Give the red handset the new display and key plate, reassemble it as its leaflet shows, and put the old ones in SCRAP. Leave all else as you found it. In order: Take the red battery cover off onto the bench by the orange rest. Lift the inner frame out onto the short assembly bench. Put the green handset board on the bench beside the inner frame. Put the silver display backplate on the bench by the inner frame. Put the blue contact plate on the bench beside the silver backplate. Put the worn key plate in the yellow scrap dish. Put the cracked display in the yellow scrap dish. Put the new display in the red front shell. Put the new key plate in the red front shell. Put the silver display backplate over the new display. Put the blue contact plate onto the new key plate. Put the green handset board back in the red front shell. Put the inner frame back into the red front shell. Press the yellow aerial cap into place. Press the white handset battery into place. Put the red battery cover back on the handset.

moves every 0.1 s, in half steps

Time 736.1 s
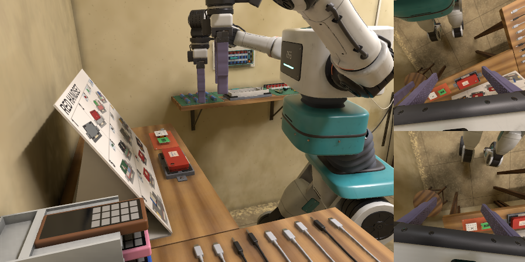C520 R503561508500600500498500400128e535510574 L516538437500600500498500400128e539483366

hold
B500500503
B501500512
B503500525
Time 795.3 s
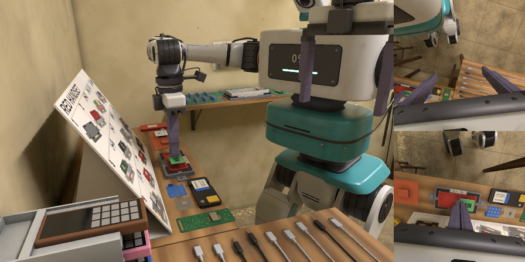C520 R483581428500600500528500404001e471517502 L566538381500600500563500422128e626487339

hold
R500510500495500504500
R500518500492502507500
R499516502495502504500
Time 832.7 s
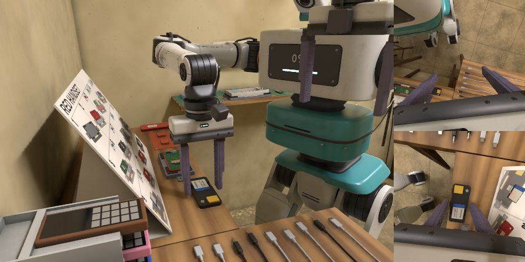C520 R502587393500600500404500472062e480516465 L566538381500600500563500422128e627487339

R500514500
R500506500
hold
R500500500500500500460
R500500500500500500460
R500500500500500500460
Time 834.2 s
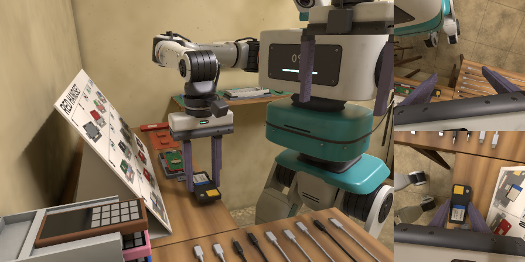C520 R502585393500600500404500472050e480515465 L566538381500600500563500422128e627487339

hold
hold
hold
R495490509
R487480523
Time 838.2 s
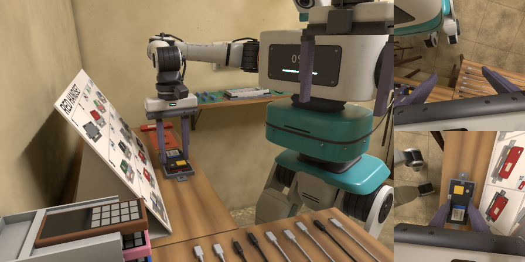C520 R483585429500600500404500472050e471516503 L566538381500600500563500422128e627487339

hold
R500494500500500500512
hold
hold
hold
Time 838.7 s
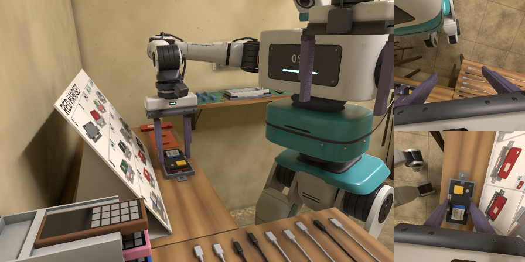C520 R483584429500600500404500472062e471516504 L566538381500600500563500422128e627487339

R501496498
R501484496
R507480485500500500460
R516486469500500500460
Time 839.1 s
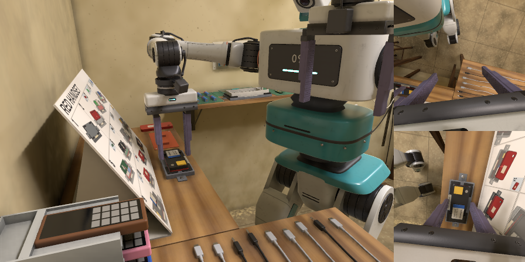C520 R484581428500600500404500472062e471514502 L566538381500600500563500422128e627487339

R521494460500500500460
R521500460500500500460
R516502469500500500468
R507502485
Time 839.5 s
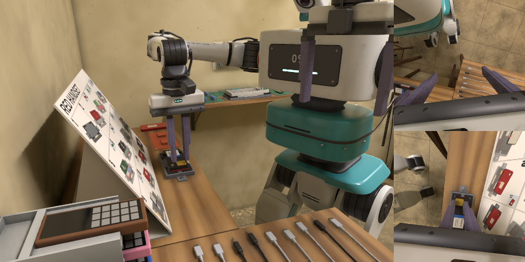C520 R488581420500600500404500472013e471514493 L566538381500600500563500422128e627487339

R502506497
R500512500
R499516502
R499516502
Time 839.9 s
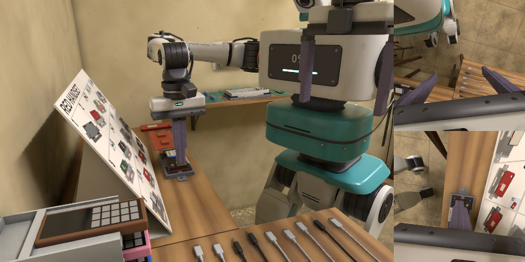C520 R488583419500600500404500473000e471515493 L566538381500600500563500422128e627487339

R500516500
hold
R500508500
R499496502e502488501
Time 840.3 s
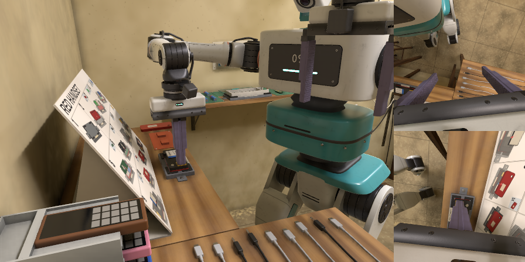C520 R488583419500600500404500473000e471515493 L566538381500600500563500422128e627487339

R492488517e501488516
R481486544
R474494566
R470502571
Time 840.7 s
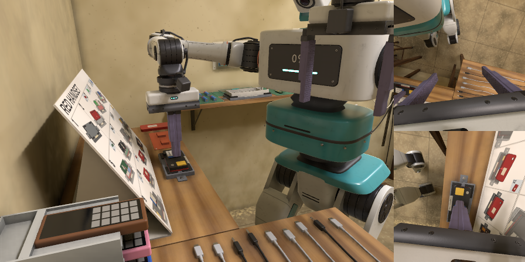C520 R483581430500600499404500472000e471514502 L566538381500600500563500422128e627487339

R477508556
R490514525
R496518505
R500518500
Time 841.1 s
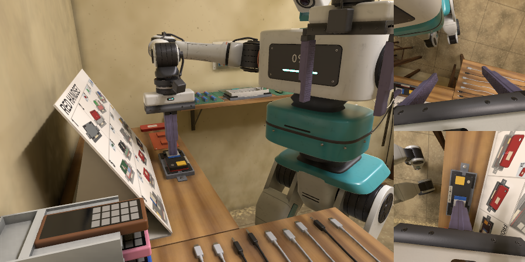C520 R481583435500600500404500472000e471516510 L566538381500600500563500422128e627487339

R500516500
hold
R500510500
R500500500
R500494500
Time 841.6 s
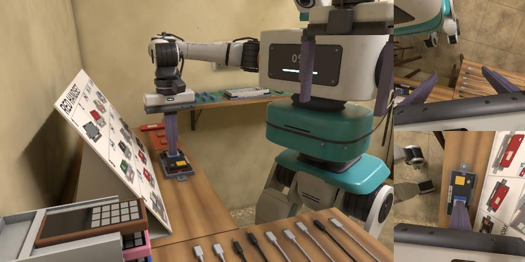C520 R481583435500600500404500472000e471516510 L566538381500600500563500422128e627487339

hold
hold
hold
R496496512500484500540
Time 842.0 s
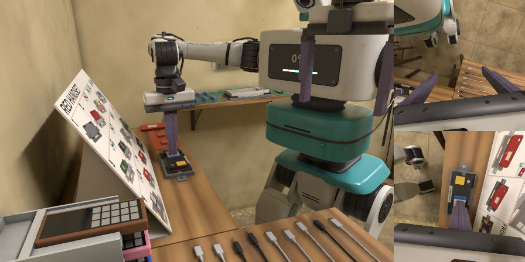C520 R481582435500600500404500472000e471516510 L566538381500600500563500422128e627487339

R491492528500468500540
R487492546500462500540
R483494561500462500540
R480498571500464500540
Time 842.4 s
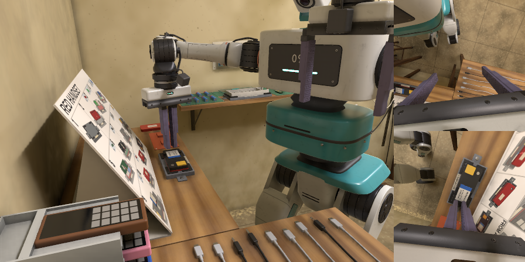C520 R479581444500600500415500448021e473517520 L566538381500600500563500422128e627487339

R477500576500464500540e524506574
R475500577503462500526e526508571
R478500577503462500500e530512569
R478502577500464500500e538512572
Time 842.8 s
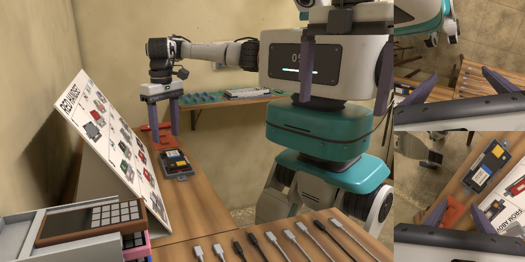C520 R474581461500600500433500426066e479519536 L566538381500600500563500422128e627487339

R477500578500464500500
R478500577503462500500
R477500576503462500500
R475500577502464501500
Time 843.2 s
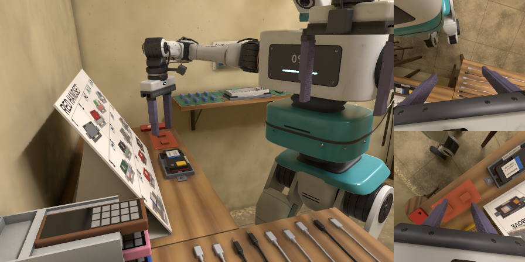C520 R469581478500600500456500410066e488522551 L566538381500600500563500422128e627487339

R477500578502464501500
R478500577502462501500
R478500577500462500500
R477500578501462498500
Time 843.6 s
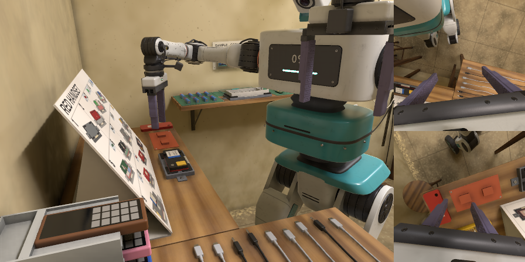C520 R464581496500600499483499401066e499526561 L566538381500600500563500422128e627487339

R477502576503464500500
R480506565502464501500
R484510553502462501500
R491514531502462501500
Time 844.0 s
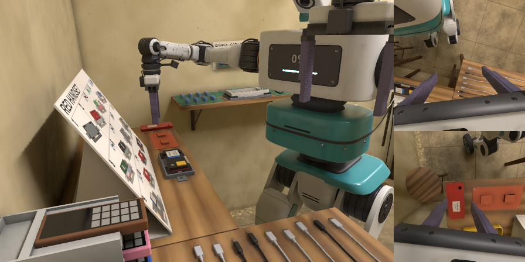C520 R460582509500600499508499400066e507528567 L566538381500600500563500422128e627487339

R497518510502466501500
R500514500500480500500
hold
R500500500
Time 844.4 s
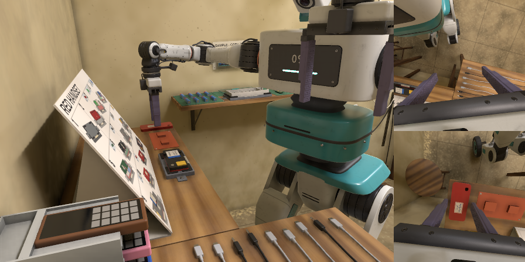C520 R459585512500600500528500404066e508528567 L566538381500600500563500422128e627487339

R500500500502500501500
hold
hold
R500508500
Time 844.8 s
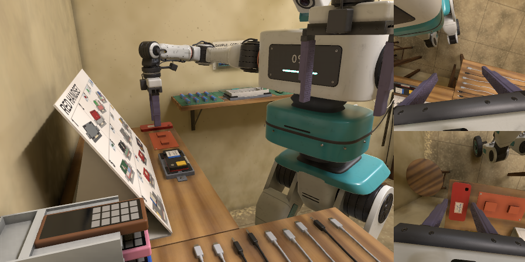C520 R459585512500600500528500404066e508528567 L566538381500600500563500422128e627487339

R498516499
R500520500
R500518500
R500512500
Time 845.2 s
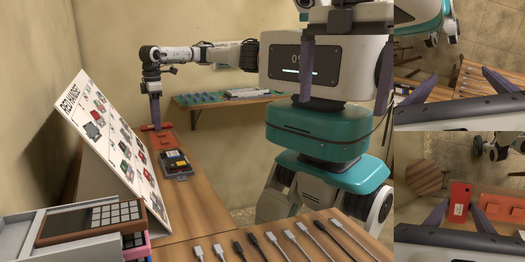C520 R459588512500600500528500404066e508527568 L566538381500600500563500422128e627487339

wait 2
R500500500500500500460
R500500500500500500460
R500500500500500500460
hold
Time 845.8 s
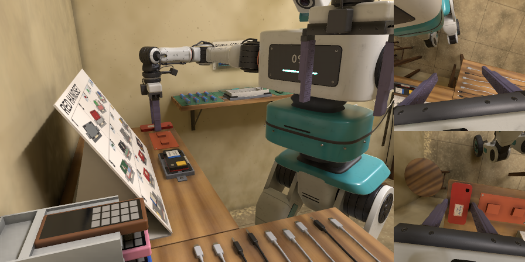C520 R459589512500600500528500404062e508527568 L566538381500600500563500422128e627487339

hold
R500500500498500499460
R500500500498500499490
R500496500500500500490
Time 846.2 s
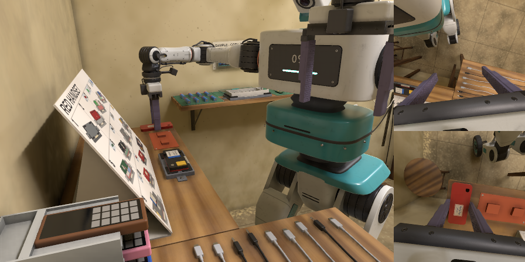C520 R459589512500600500528500404053e509527568 L566538381500600500563500422128e627487339

R500490500500500500490
R500480500
R500476500
R498484499
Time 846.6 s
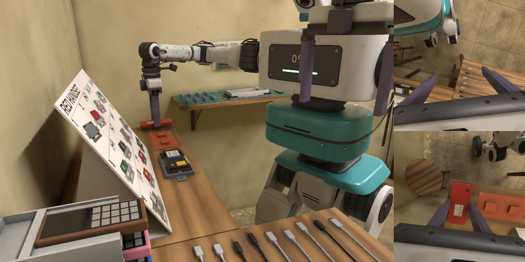C520 R459585512500600500528500404053e508527568 L566538381500600500563500422128e627487339

hold
hold
hold
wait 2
R505490491500516500500
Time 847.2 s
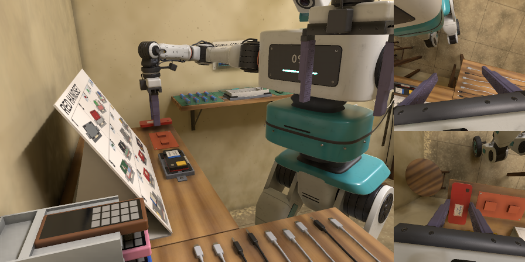C520 R459585511500600500528500404053e508527567 L566538381500600500563500422128e627487339

R508480476500532500500
R513480457500536500500
R517488439501536498500
R521494428500536500500
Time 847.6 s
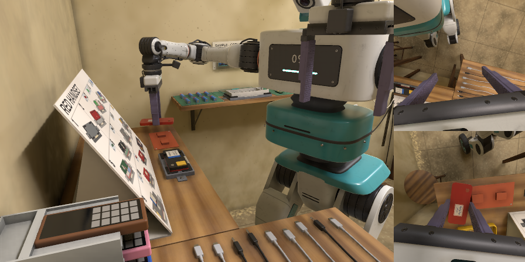C520 R462581501500600501499501400053e503526564 L566538381500600500563500422128e627487339

R524498420500536500500
R525500418498538499500
R524500420498538499500
R524500420500536500500e455482450
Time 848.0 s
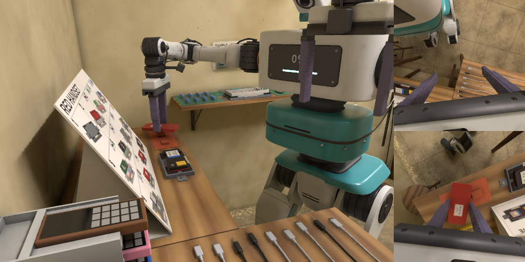C520 R467581483500600501471501404053e492524554 L566538381500600500563500422128e627487339

R524500420499536502500e456478446
R523500419497538500500
R524500420498538499500
R524500420498538499500
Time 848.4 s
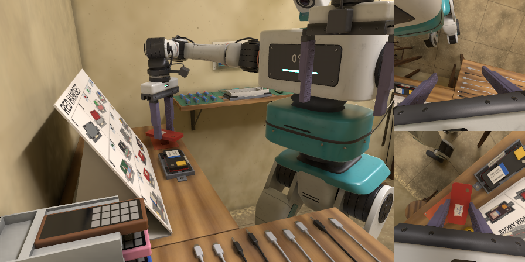C520 R472581467500600501448501415053e482520541 L566538381500600500563500422128e627487339

R524500420499538502500
R524500420499536502500
R524500420498536499500e473482424
R524500420498538499500
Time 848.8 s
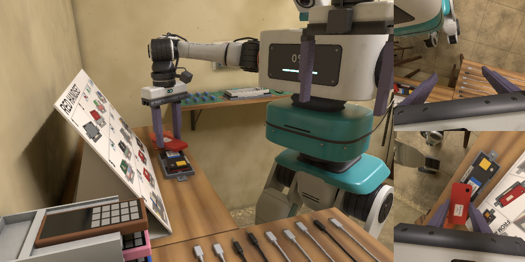C520 R477581449500600501426501433053e474517524 L566538381500600500563500422128e627487339

R523500422497538500500
R520500429499536502500
R515500441499536502500
R513500457497538500500
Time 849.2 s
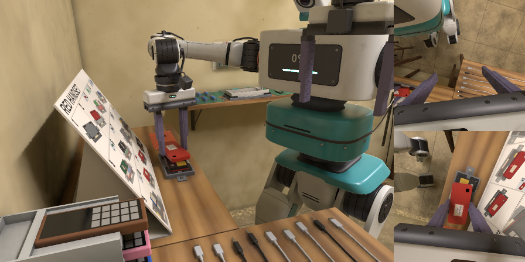C520 R482581433500600501408500460053e471515508 L566538381500600500563500422128e627487339

R508500473497534500500
R504500488500520500500
R501500496500508500500
hold
